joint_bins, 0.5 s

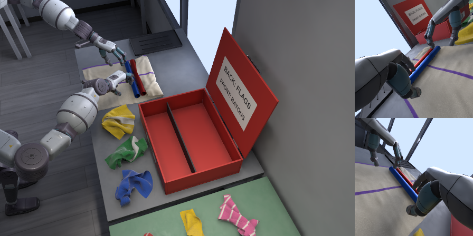R joints 92 43 -76 99 42 -35 35, 834 -42 65, 27 23 -94, 77 53 35, 61, tips 22 17 153, 30 99 155, 6 99 155. L joints 111 53 -103 98 52 -18 37, 837 168 60, 26 -21 -94, -78 53 -34, 61, tips 21 -17 153, 30 -99 155, 6 -99 155. Torso joints 404. Base. Camera 737 -1238 1254, 20 59 -78, 95 -32 0

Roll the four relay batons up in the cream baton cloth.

119 135 137 173 96 50 193 131 128 128 128 128 128 128 128 128 128 114 146 151 175 92 52 191 133 128 128 128 128 128 128 128 128 128 128 128 128 128
